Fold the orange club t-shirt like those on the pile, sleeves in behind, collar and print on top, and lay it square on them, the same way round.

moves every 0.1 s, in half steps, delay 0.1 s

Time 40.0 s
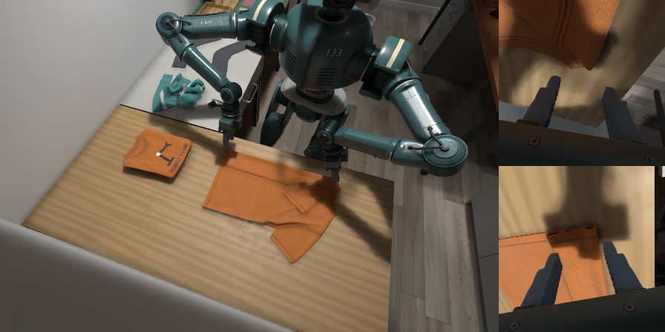C560 R483709397491595471531530590048e436628459 L588708360536591478533510594049e622628330

R498468493515500494500 L491472495514500502500
R498472493514500496500 L492474494512500502500
R496480489 L489480485507500504500
R494486482504500498497 L485484477503500505500
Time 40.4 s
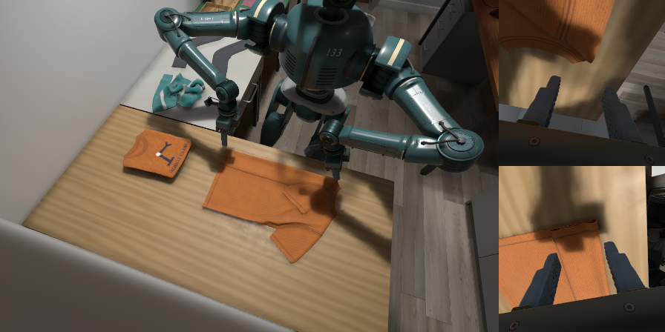C560 R483701395495598483532517593051e437623456 L586701359535593488533500594049e628624331

R492488478504500498500 L483486473502500507500
R491488474504500498500 L482486469502500507497
R490490471504500498500e507486477 L477486465502500507500
R490490468506500500496 L474486462504500508500
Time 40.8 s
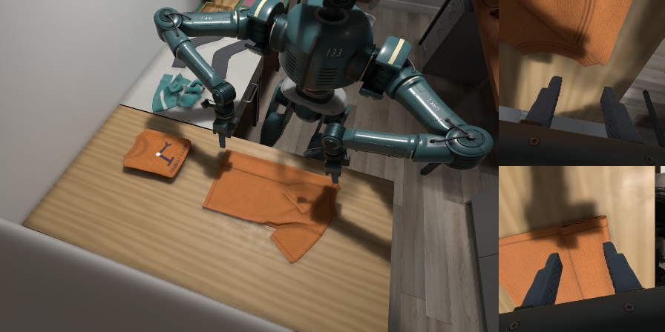C560 R481699391496599486532515593048e437622453 L582699354531594489533500594046e631622332

R488492464506500500500 L474486457502500510500e509488505
R488492461504500498500 L472488456504500511497e507488504
R487492460504500498500 L467490452504500511500
R486494457504500498497 L467492449504500511500
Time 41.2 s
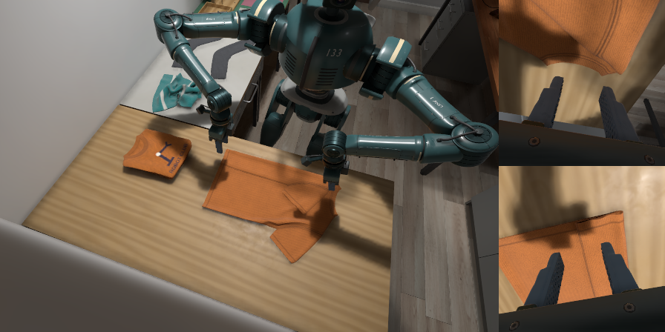C560 R479697384497599490533511594044e439619447 L576696345525597492533500595043e633620333

R486498457504500498500 L467496446502500510500
R486498454504500498500 L465496445502500510500
R485500453504500498500 L461498444502500510500
R483500452504500498500 L462500442502500510496
